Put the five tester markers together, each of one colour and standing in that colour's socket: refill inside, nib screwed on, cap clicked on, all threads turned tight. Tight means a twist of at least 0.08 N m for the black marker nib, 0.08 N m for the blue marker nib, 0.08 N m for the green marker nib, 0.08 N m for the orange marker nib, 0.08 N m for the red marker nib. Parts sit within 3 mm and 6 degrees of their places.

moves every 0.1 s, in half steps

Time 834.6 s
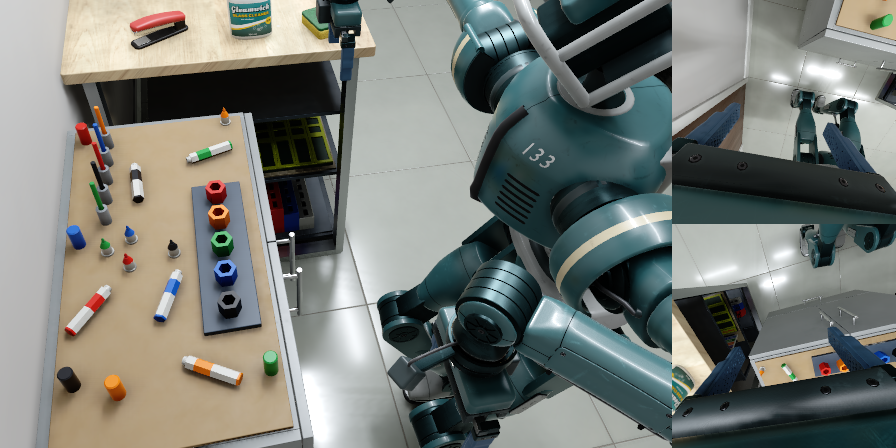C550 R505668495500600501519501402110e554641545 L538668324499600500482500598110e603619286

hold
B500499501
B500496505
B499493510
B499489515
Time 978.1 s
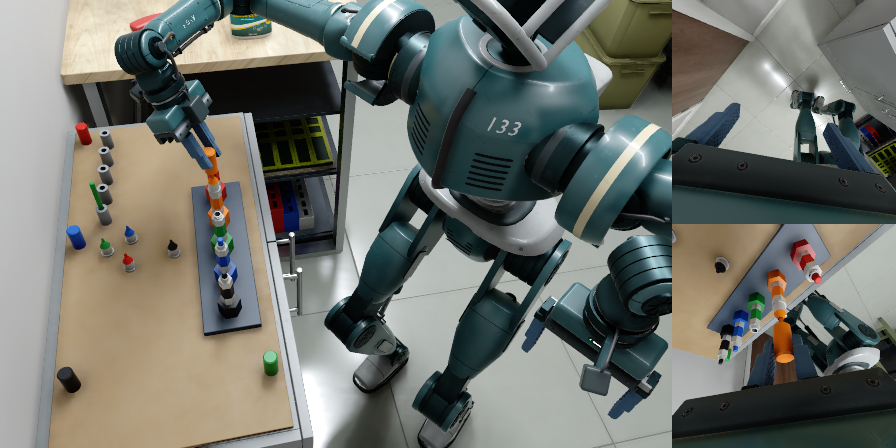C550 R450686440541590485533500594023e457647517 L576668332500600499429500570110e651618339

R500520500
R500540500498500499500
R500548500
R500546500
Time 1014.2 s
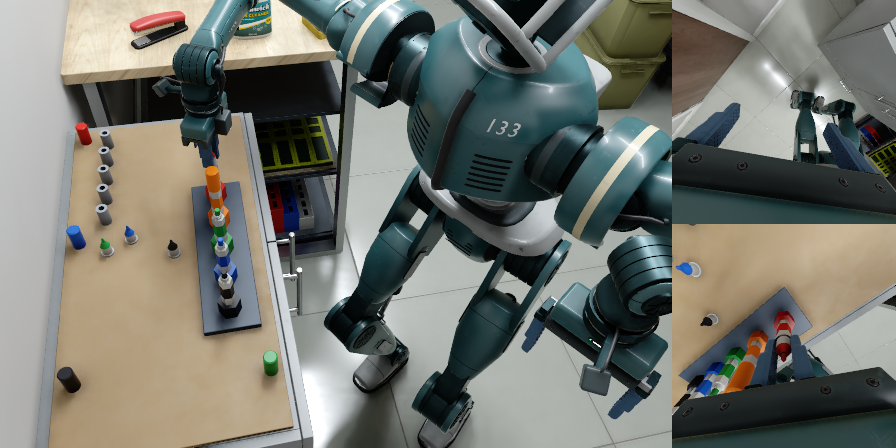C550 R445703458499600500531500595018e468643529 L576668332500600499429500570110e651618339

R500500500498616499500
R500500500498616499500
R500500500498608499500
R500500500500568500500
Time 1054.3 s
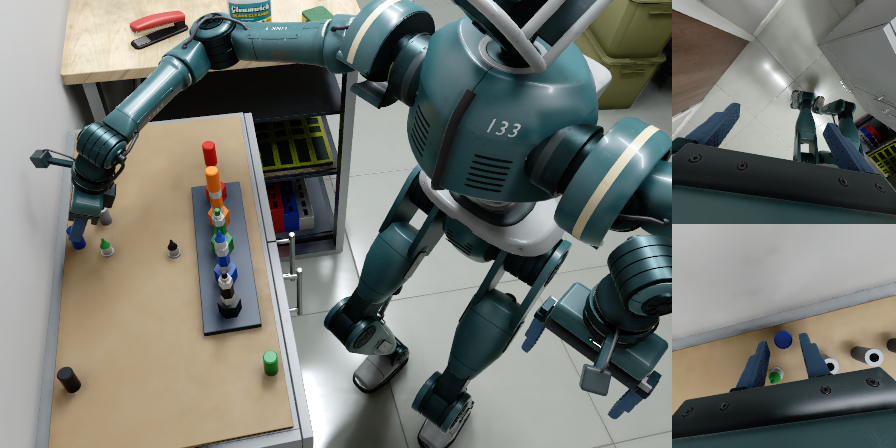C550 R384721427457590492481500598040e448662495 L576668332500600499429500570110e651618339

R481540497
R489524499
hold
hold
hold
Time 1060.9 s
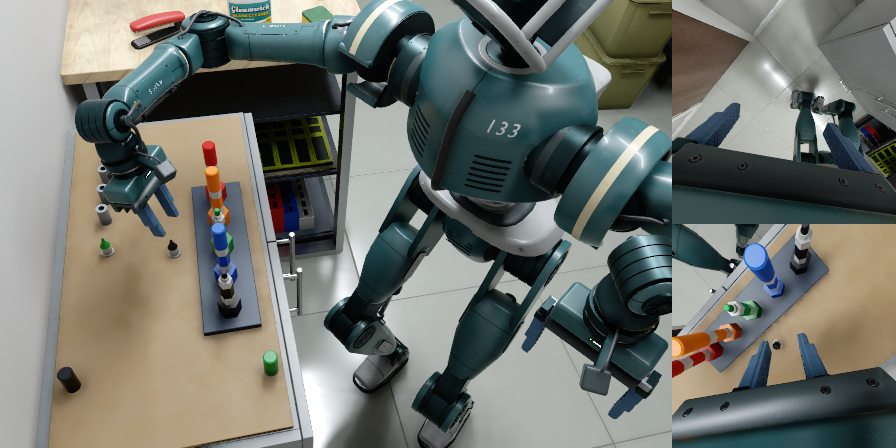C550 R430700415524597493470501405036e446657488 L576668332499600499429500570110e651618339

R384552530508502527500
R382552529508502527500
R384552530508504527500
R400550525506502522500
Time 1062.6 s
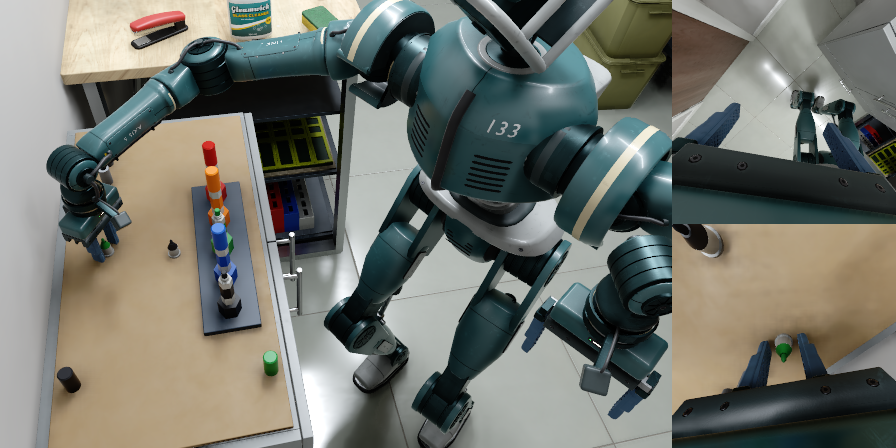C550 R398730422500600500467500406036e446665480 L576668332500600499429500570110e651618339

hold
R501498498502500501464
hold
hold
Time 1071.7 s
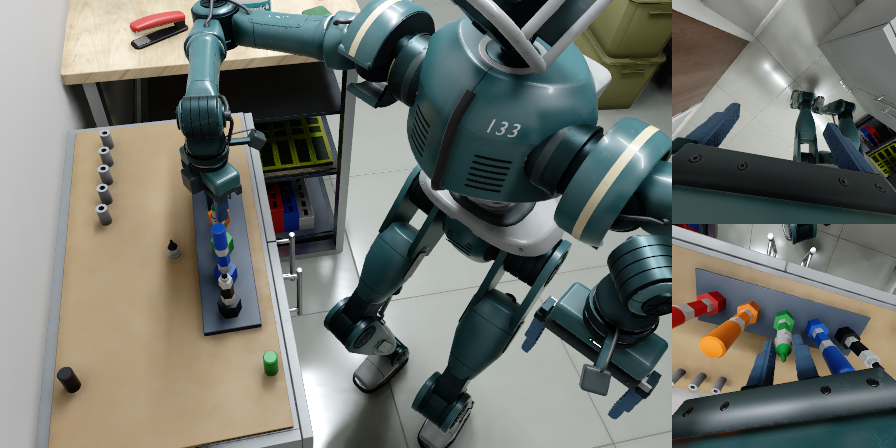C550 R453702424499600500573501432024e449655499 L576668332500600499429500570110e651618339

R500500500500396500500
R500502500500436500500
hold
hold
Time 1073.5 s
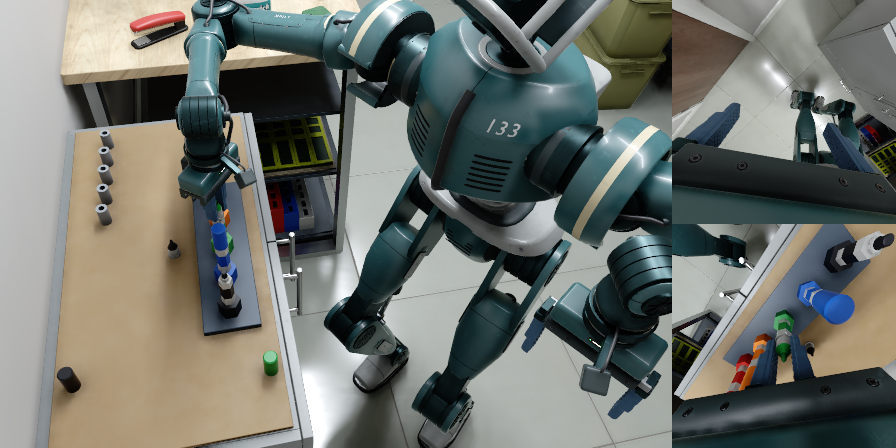C550 R452702424499600500449499414018e449655499 L576668332500600499429500570110e651618339

R501500498498618499500
R500500500498618499500
R501500498498620499500
R501500498498618499500e500496500
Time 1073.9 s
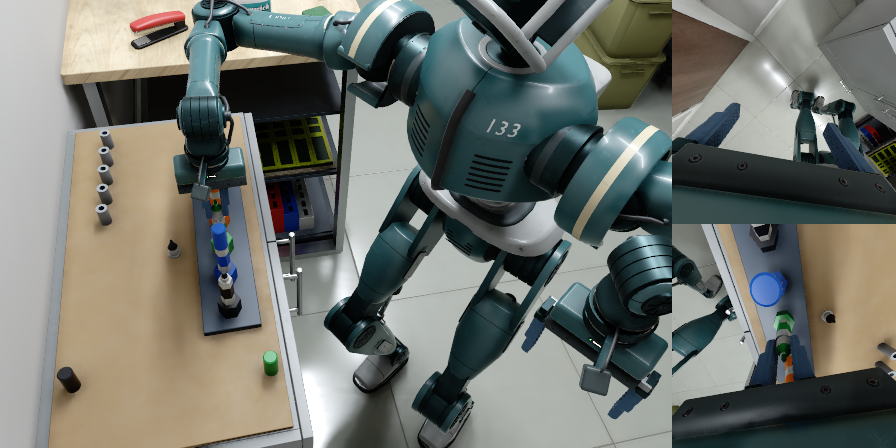C550 R453702424499600500401499487018e449656499 L576668332500600499429500570110e651618339

R501500498498618499500
R500500500498618499500
R500500500498618499500
R501500498498620499500
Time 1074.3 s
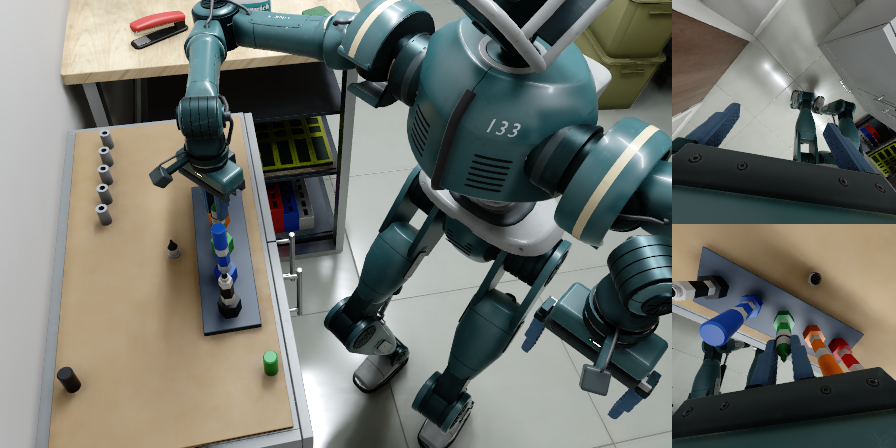C550 R453702424500600500428500569018e449656500 L576668332500600499429500570110e651618339

R501500498500618500500
R500500500500618500500
R500500500497618501500e501492503
R500500500499618502500
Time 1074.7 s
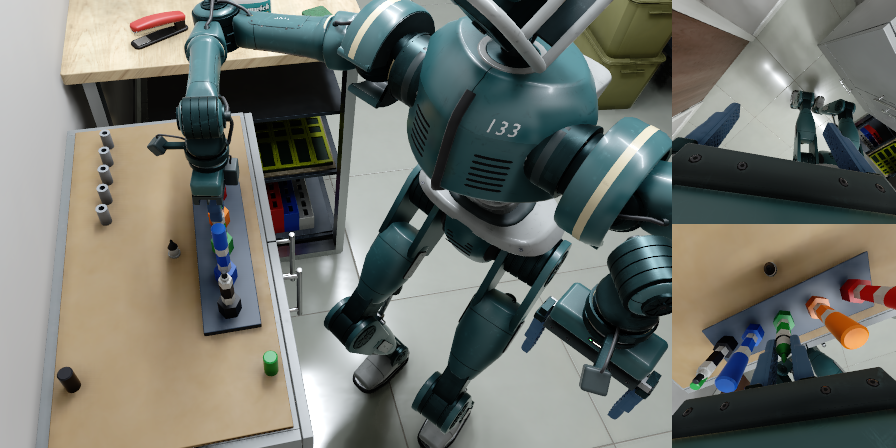C550 R453702424499600500509500600018e449656500 L576668332500600499429500570110e651618339

R498500499500618500500
R498500499498620499500
R500500500500612500500
R500500500500568500500
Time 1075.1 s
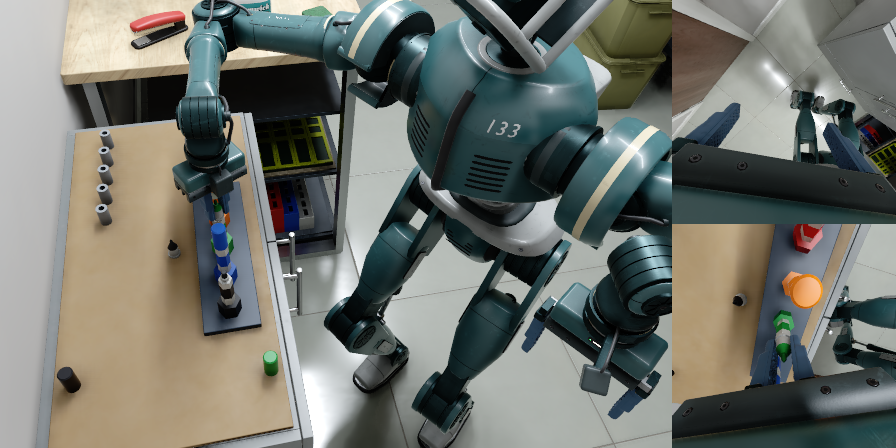C550 R453702424500600500582500557018e449656499 L576668332500600499429500570110e651618339

R500500500500524500500
hold
hold
R500500500500452500510
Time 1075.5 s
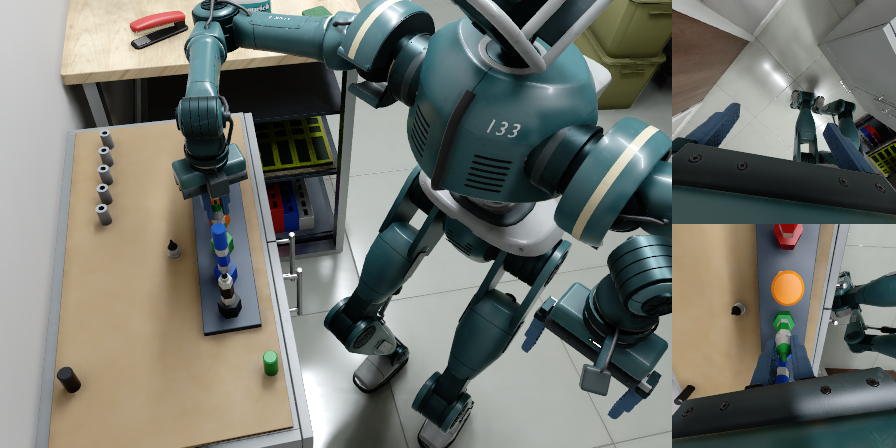C550 R453702424500600500588500547018e449657499 L576668332500600499429500570110e651618339

R500500500500404500506
R500500500500388500500
R500500500499390502500
R500500500499390502500e500490500
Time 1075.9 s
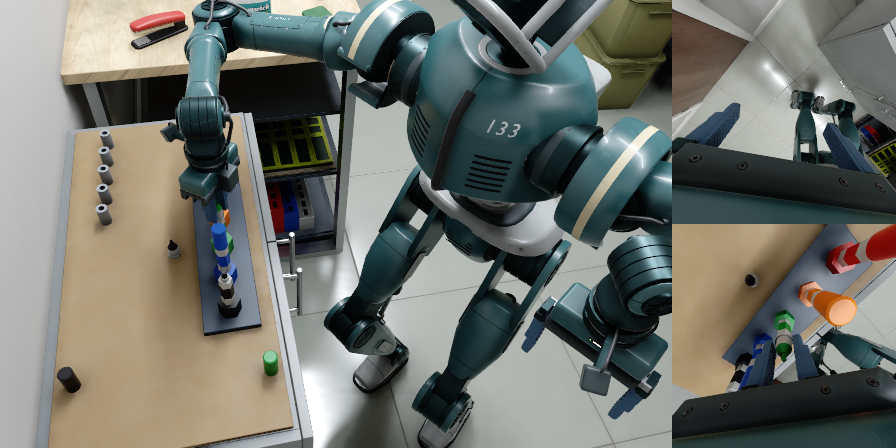C550 R453702424500600499529501596024e449657499 L576668332500600499429500570110e651618339

R500498500502390501500
R500498500502388501500
R500500500500388500500
R500502500500388500500
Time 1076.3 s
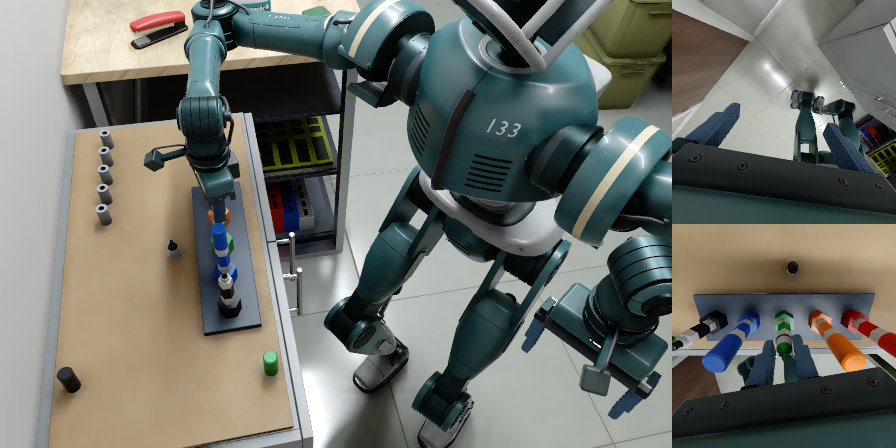C550 R453702424499600500448500585024e449656499 L576668332500600499429500570110e651618339

R500500500500388500500
R500500500500388500500
R500500500500388500500
R500500500500388500500
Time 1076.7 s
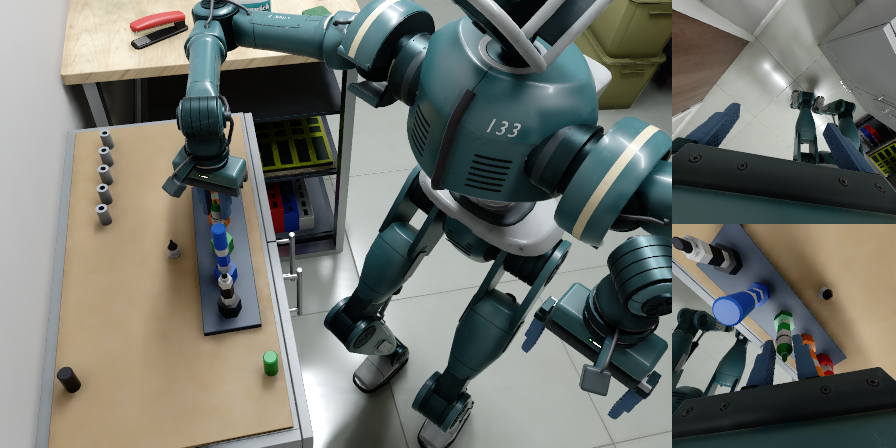C550 R453702424499600500401500517024e449656499 L576668332500600499429500570110e651618339

R500500500500388500500
R500500500500388500500e499492497
R500500500500390500500
R500500500500388500500
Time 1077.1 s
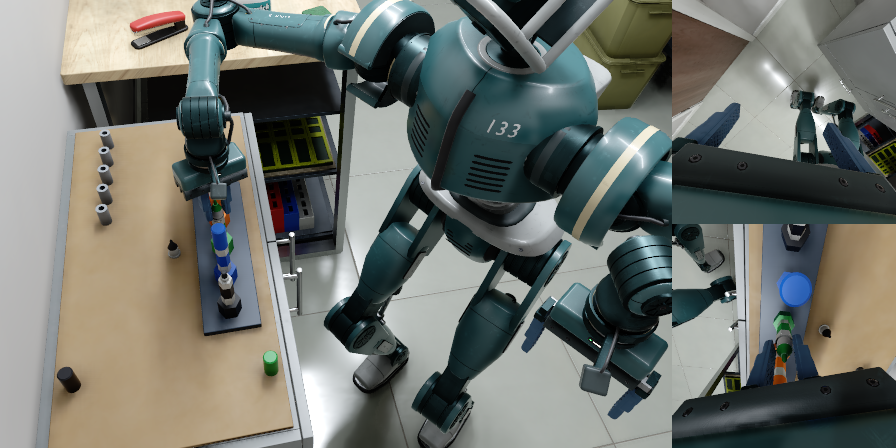C550 R453702424500600500422499438024e449655500 L576668332500600499429500570110e651618339

R500500500500388500500
R500500500500388500500
R500500500500388500500
R500500500500390500500
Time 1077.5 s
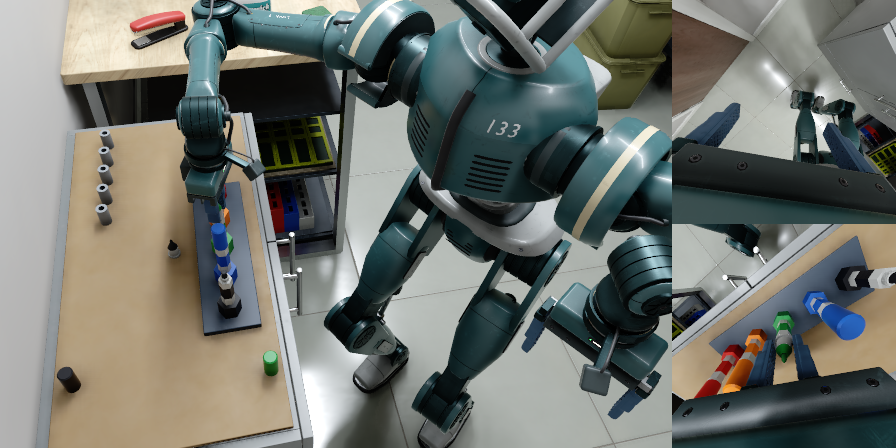C550 R453702424500600499496499400024e449655500 L576668332500600499429500570110e651618339

R500500500502390501500
R500500500502388501500e498490499
R500500500500396500500
R500500500500434500500
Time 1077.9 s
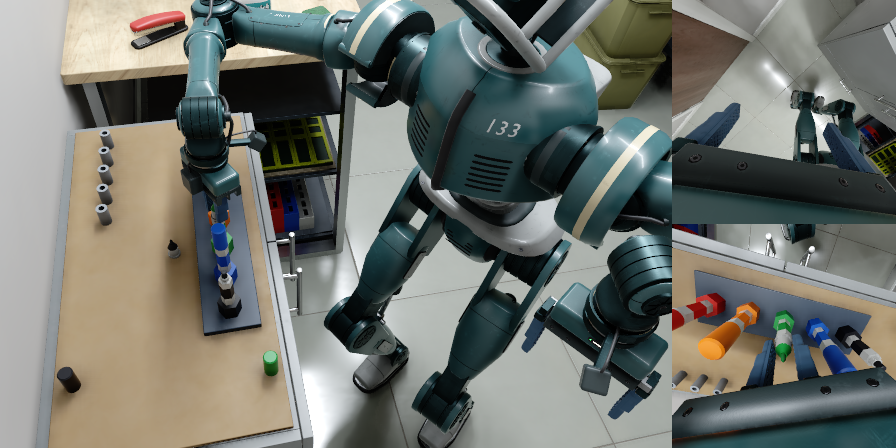C550 R453702424499600500571500429024e449654499 L576668332500600499429500570110e651618339

R500500500500478500500
hold
hold
R500502500500518500490
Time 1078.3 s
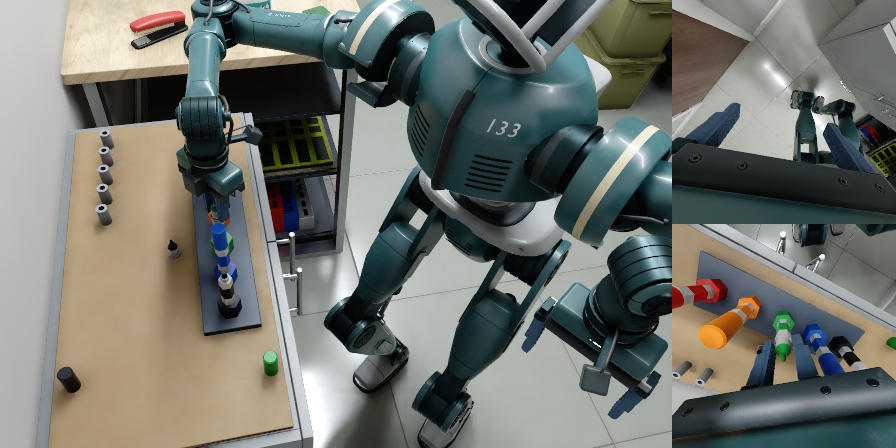C550 R453702424500600500577500436024e449654499 L576668332500600499429500570110e651618339

R500502500500538500500
R500502500500572500500
R500500500500602500500
R500500500500616500500
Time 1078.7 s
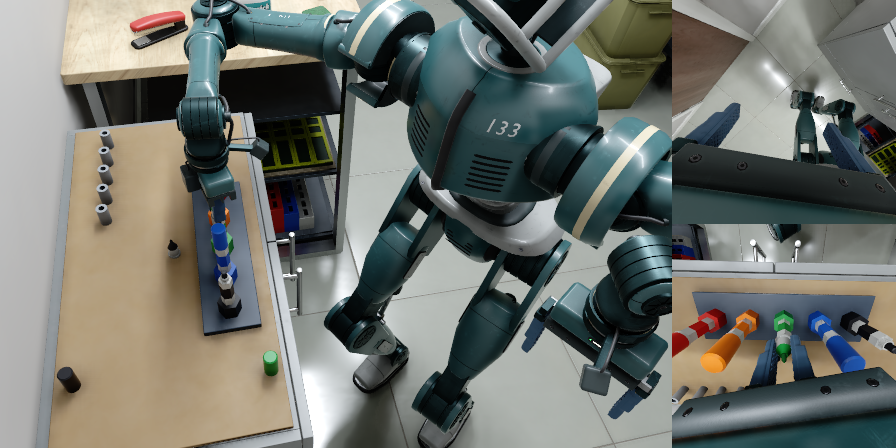C550 R453703424499600500535500406018e449655499 L576668332500600499429500570110e651618339

R500500500500618500494
R500500500498620499500
R500500500498620499500
R500500500500618500500
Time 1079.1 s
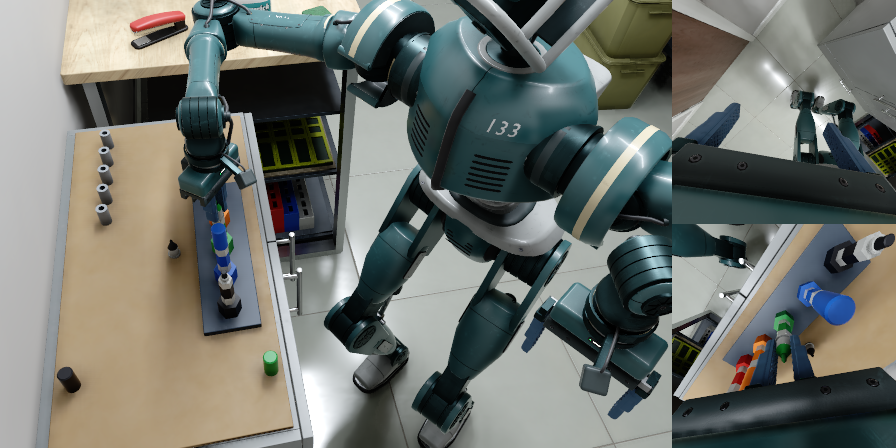C550 R453703424500600499449499414018e449656500 L576668332500600499429500570110e651618339

R500500500500618500500e500498500
R500500500500620500500
R500500500500618500500
R500500500498618499500
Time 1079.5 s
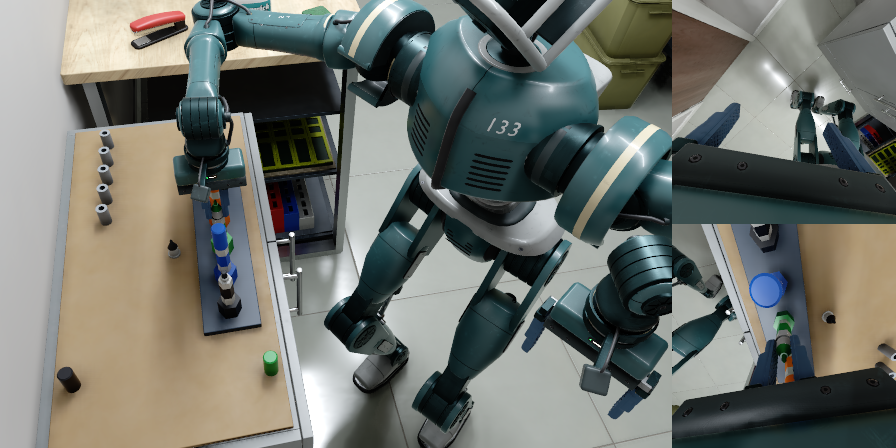C550 R453703424499600500401499486018e449656499 L576668332500600499429500570110e651618339

R500500500498620499500
R501500498500618500500e498494499
R501500498500618500500
R500500500498618499500
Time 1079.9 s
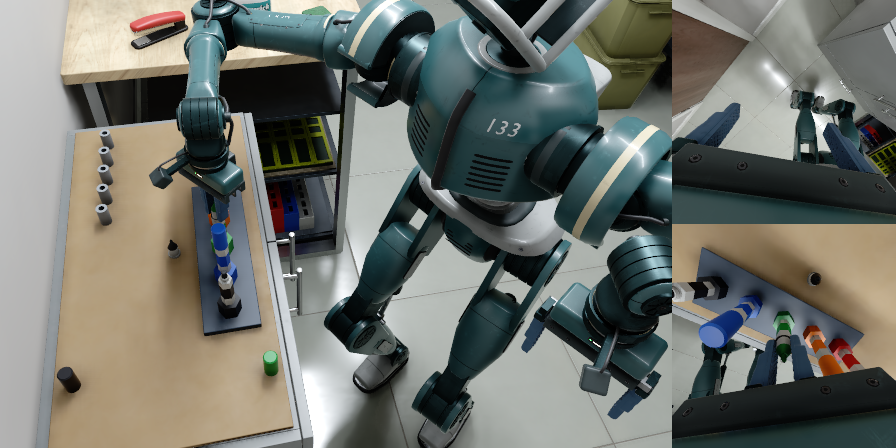C550 R453703424499600500428499569018e449656499 L576668332500600499429500570110e651618339

R500500500498618499500
R501500498500618500500
R501498498500618500500
R500498500498618499500
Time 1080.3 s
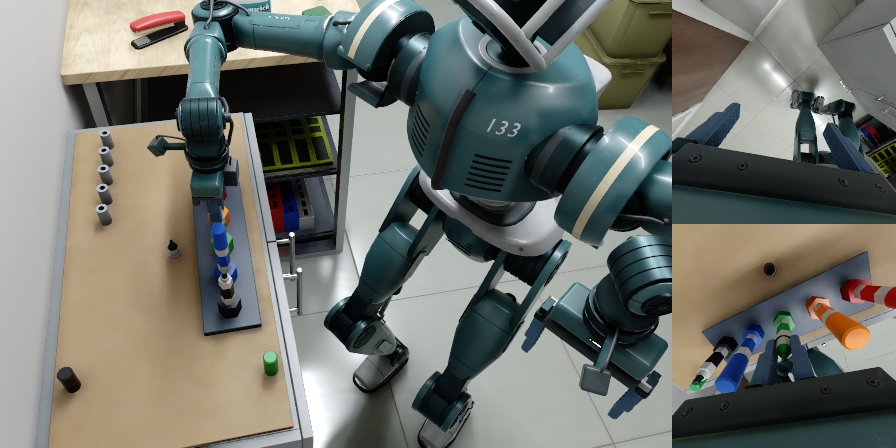C550 R453703424500600500509500600018e449656499 L575668332500600499429500570110e651618339

R500500500498618499500
R500500500500618500500
R501500498500610500500e499496502
R500500500500568500500
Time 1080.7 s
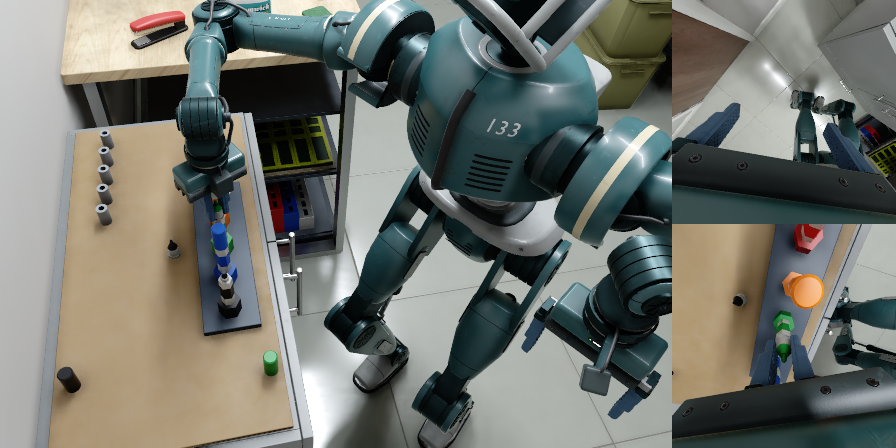C550 R453703424500600500576500565018e449657499 L576668332500600499429500570110e651618339

R500500500500524500500
hold
hold
R500500500500454500510
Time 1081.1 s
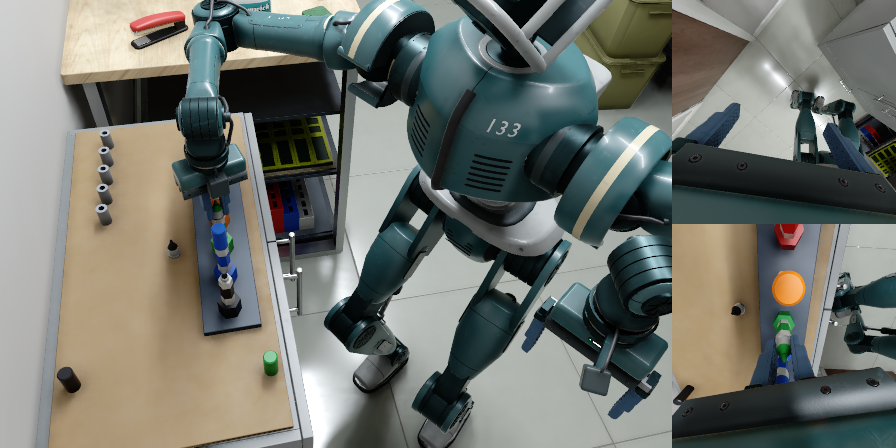C550 R453703424500600500588500548018e449656499 L576668332500600499429500570110e651618339

R500500500500406500506
R500500500500388500500
R500500500500388500500
R500500500499388502500
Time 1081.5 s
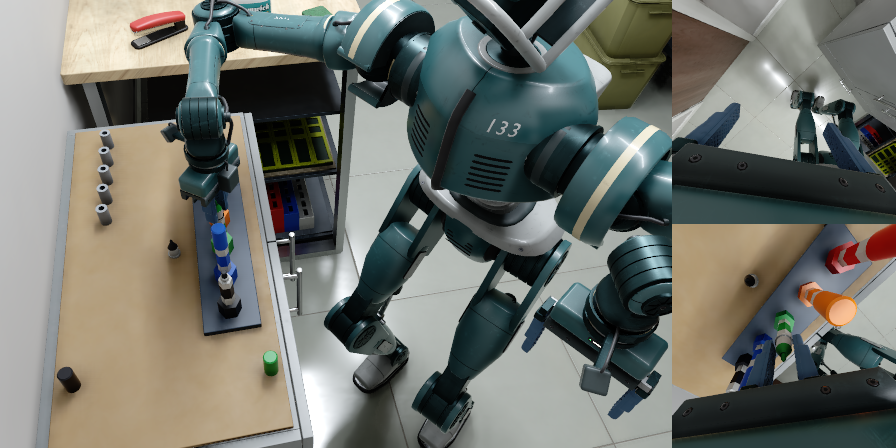C550 R453703424500600500529500596024e449657499 L576668332500600499429500570110e651618339

R500500500499388502500
R500500500500388500500
R500500500500390500500e499490497
R500500500500390500500
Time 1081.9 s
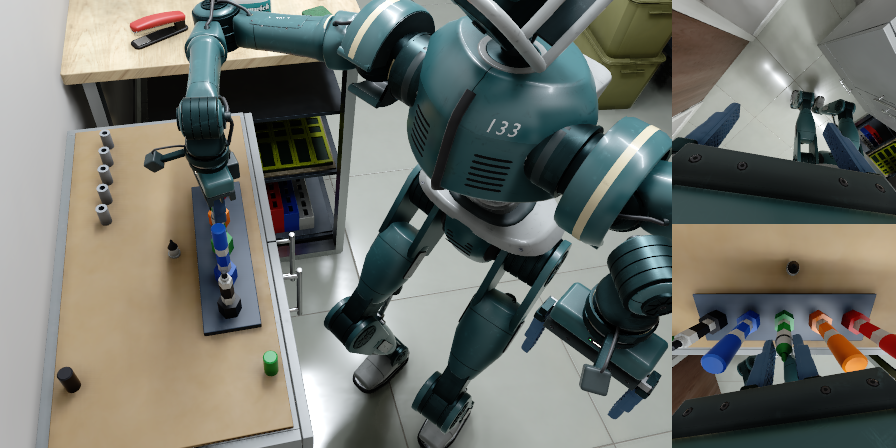C550 R453703424500600499448500585024e449656500 L576668332500600499429500570110e651618339

R500498500500388500500
R500500500502388501500
R500500500500388500500
R500500500500388500500
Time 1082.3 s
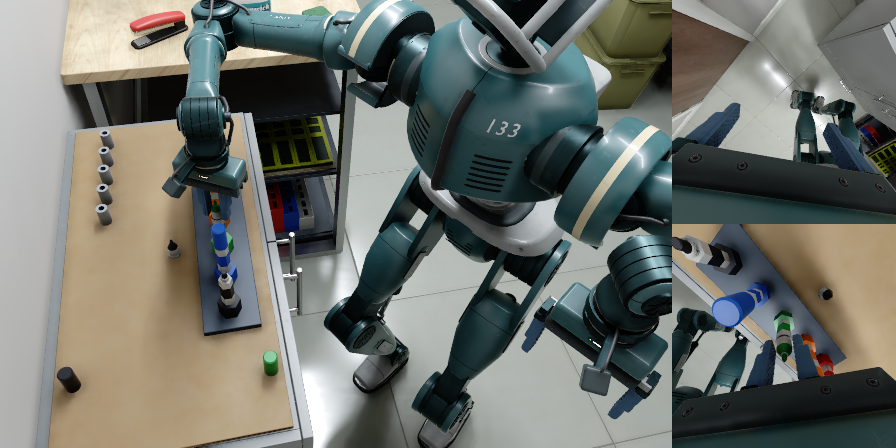C550 R453703424500600500401500517024e449656499 L576668332500600499429500570110e651618339

R500500500500390500500
R500500500500390500500
R500500500500388500500
R500500500500388500500e500494504
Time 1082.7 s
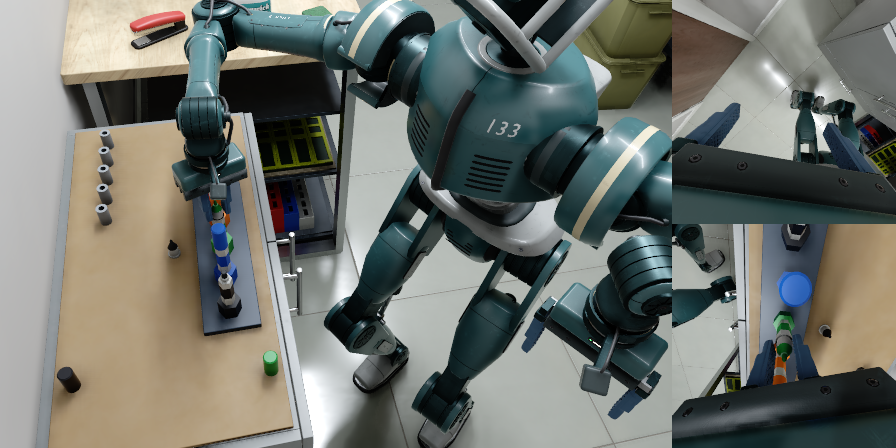C550 R453703424500600500422500437024e449656499 L576668332500600499429500570110e651618339

R500500500500388500500
R500500500500388500500
R500502500500388500500
R500500500500388500500
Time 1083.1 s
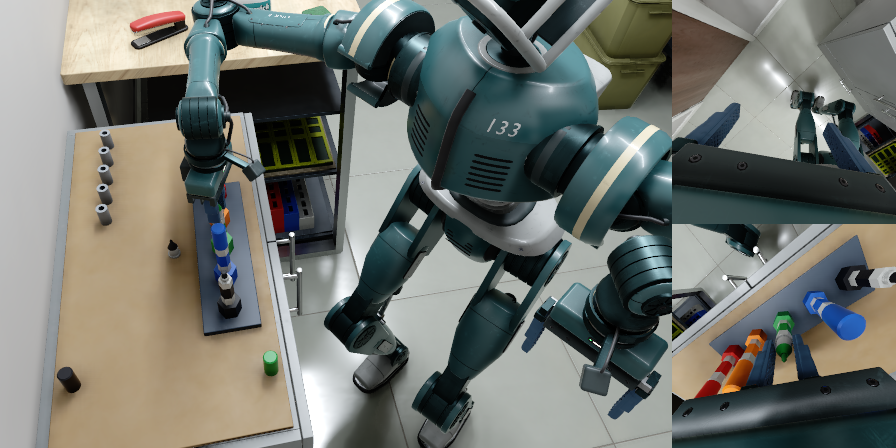C550 R453703424500600500495499400024e449655500 L576668332500600499429500570110e651618339

R500500500499390502500
R500500500499390502500
R500500500502396501500e498494499
R500500500502436501500
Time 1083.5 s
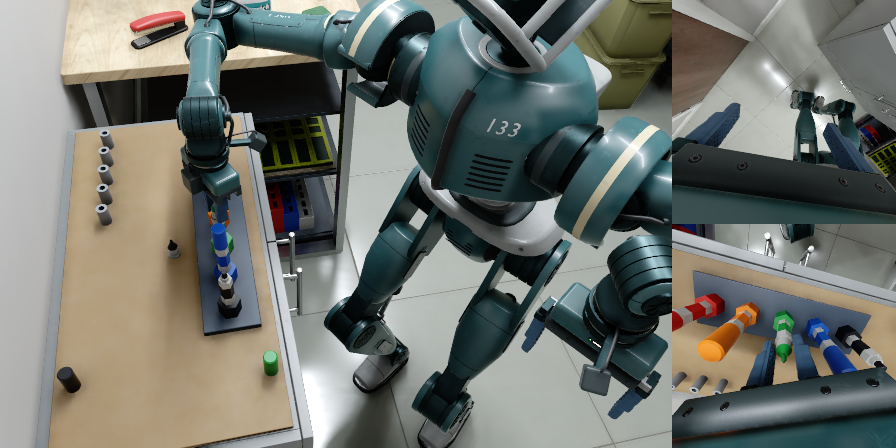C550 R453703424499600499570500429024e449655500 L576668332500600499429500570110e651618339

R500500500500478500500
hold
R500500500500500500500
R500500500500502500489
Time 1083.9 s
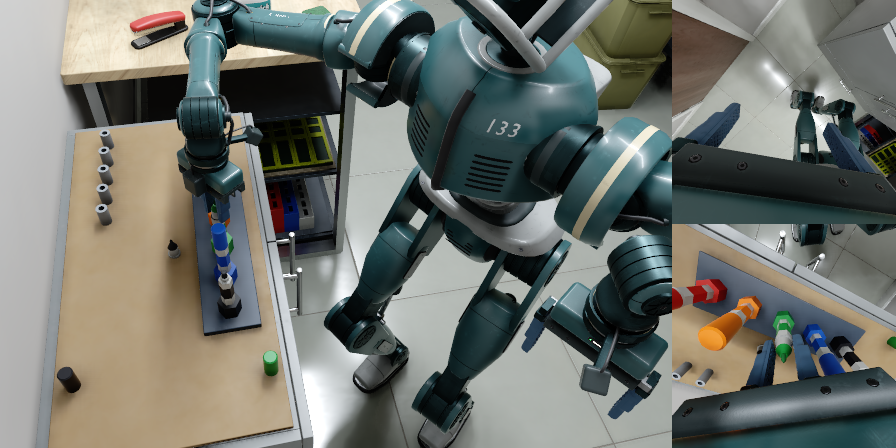C550 R453703424499600499577500436024e449655500 L576668332500600499429500570110e651618339

R500500500500516500500
R500502500500538500500
R500502500500572500492
R500502500500600500500
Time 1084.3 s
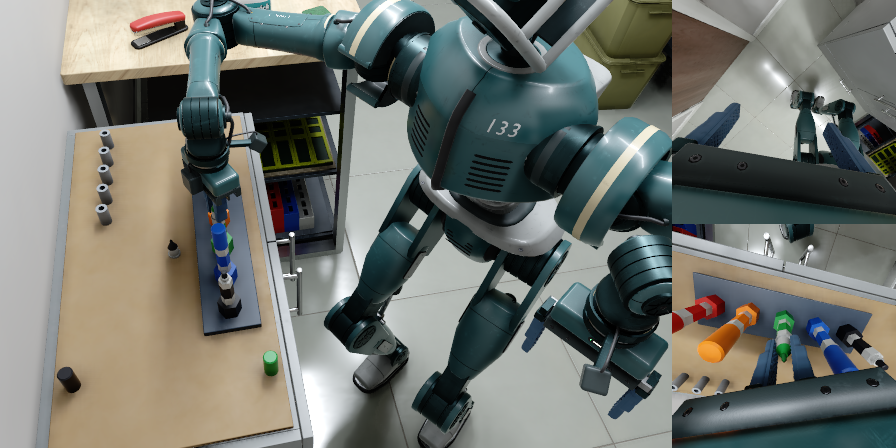C550 R453703424499600499554500416018e449655500 L576668332500600499429500570110e651618339

R500502500500614500500
R500502500498616499500
R500502500498618499500
R500502500498616499500e500494500
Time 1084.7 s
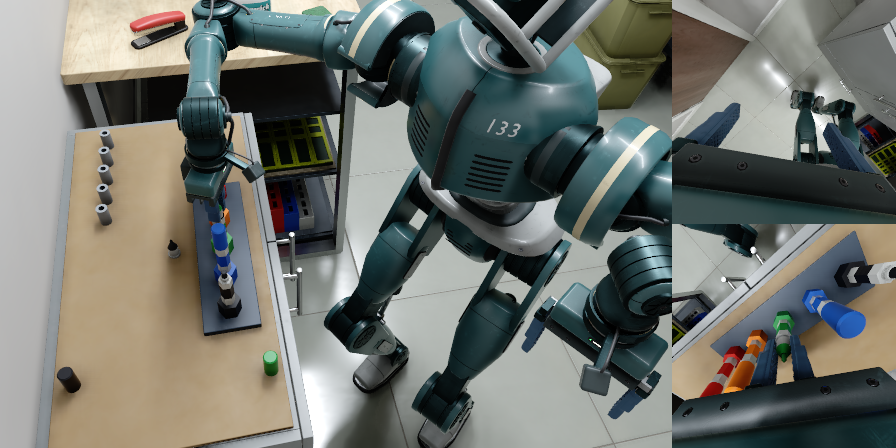C550 R453703424499600499471499404018e449656500 L576668332500600499429500570110e651618339

R500502500500618500500
R500502500498618499500
R500502500498616499500
R500500500498616499500
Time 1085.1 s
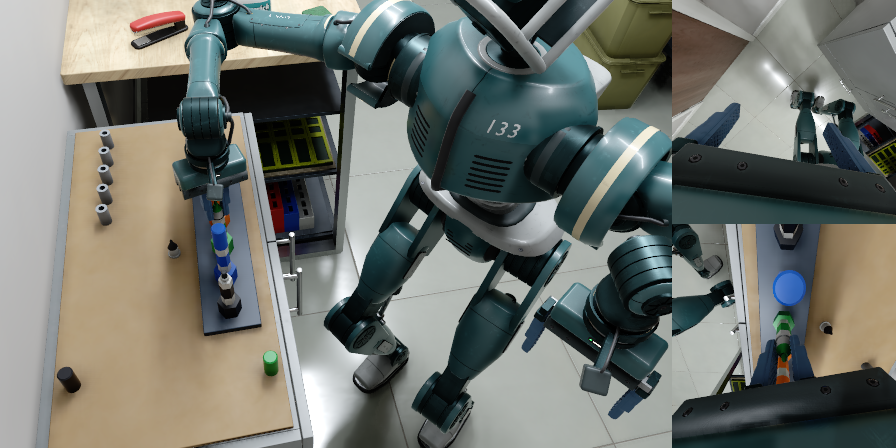C550 R453703424499600500407499462018e449656500 L576668332500600499429500570110e651618339

R501500498498618499500
R501500498500616500500
R501500498500616500500
R500500500498618499500
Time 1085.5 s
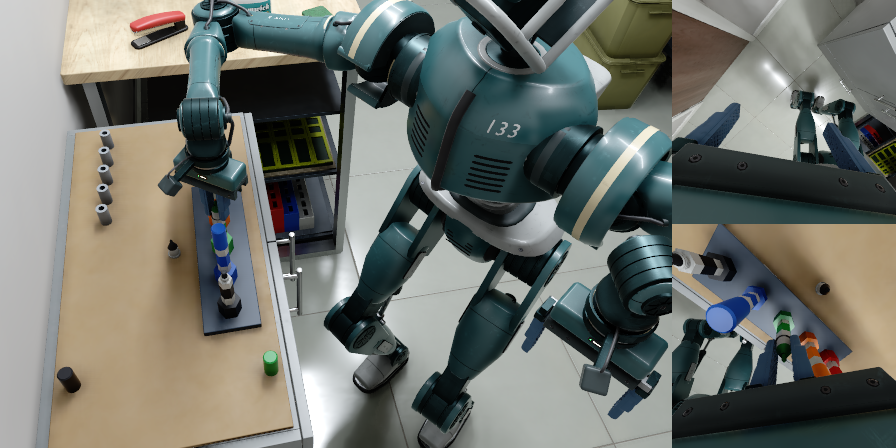C550 R453703424499600500412499548018e449657499 L576668332500600499429500570110e651618339

R500500500498616499500e501494503
R500500500498616499500
R501500498500618500500
R500500500500618500500
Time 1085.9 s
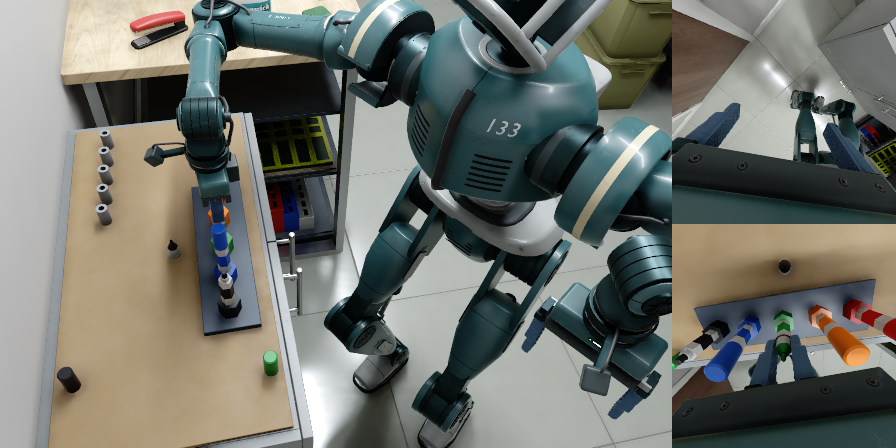C550 R453703424500600500481500598019e449656499 L576668332500600499429500570110e651618339

R498500499498618499500
R500500500500620500500
R500500500500620500500
R500500500500610500500
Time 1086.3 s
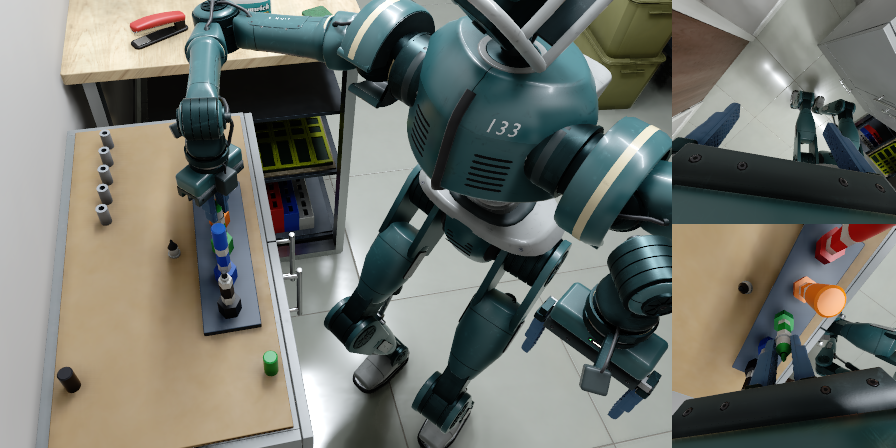C550 R453703424500600500564500577019e449657499 L576668332500600499429500570110e651618339

R500500500500570500500
R500500500500526500500
Re499490502
R500500500500502500500
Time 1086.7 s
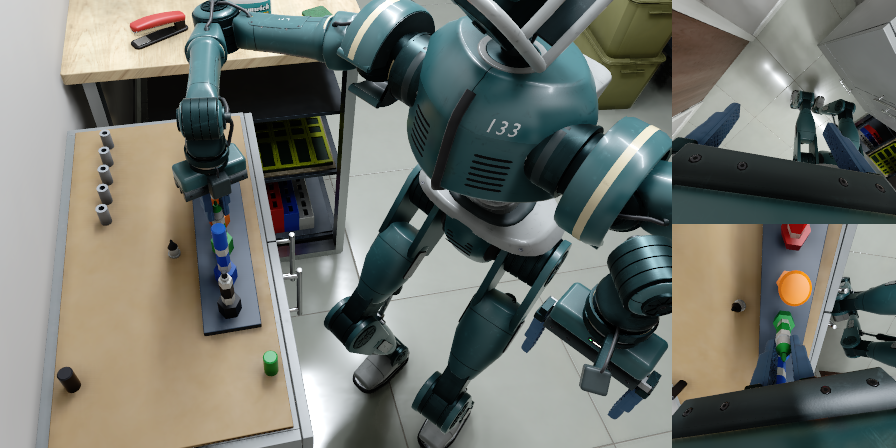C550 R453703424500600500584500554018e449657499 L576668332500600499429500570110e651618339

hold
R500500500500502500522
hold
hold
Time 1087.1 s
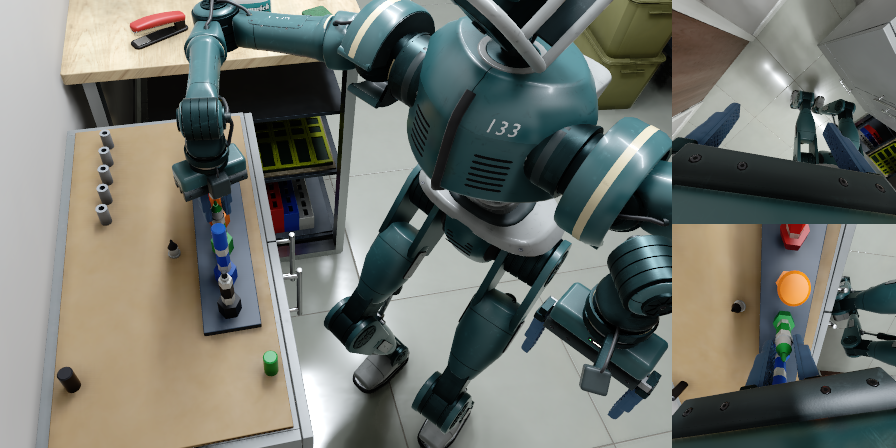C550 R453703424500600500585500553029e449656499 L576668332500600499429500570110e651618339

hold
hold
hold
R500494500
R500462500500498500500
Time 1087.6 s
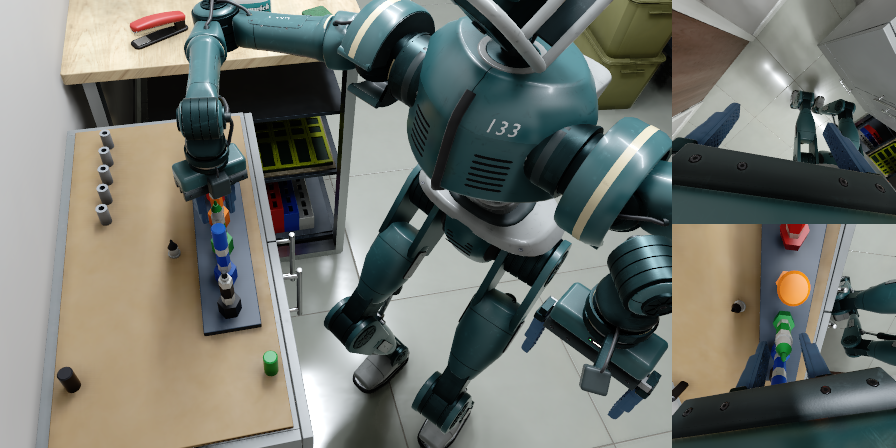C550 R453702424500600500585500553040e449656499 L576668332500600499429500570110e651618339

R501428498500494500500
R505410491500482500500
R510414478500466500500
R525460445500452500500e482482433
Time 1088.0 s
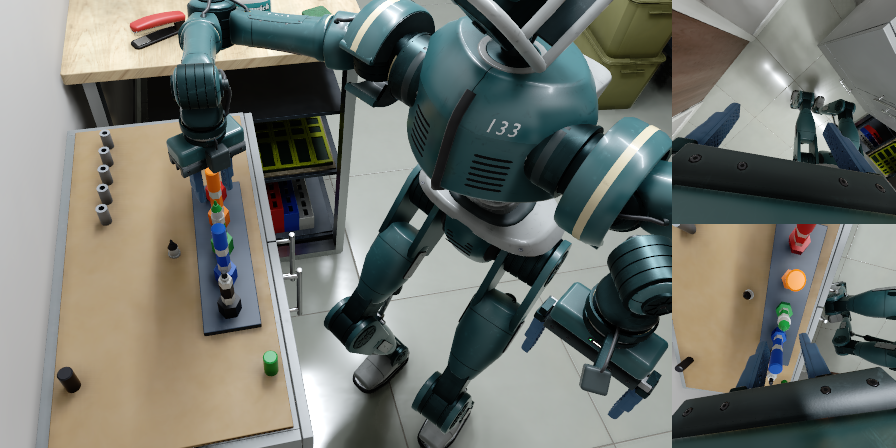C550 R454685422499600499576501564040e447652494 L576668332500600499429500570110e651618339

R539508412500440500500e482492404
R549534392500434500500e487512386
R552542387500432500500e496518382
R553546385500432500500
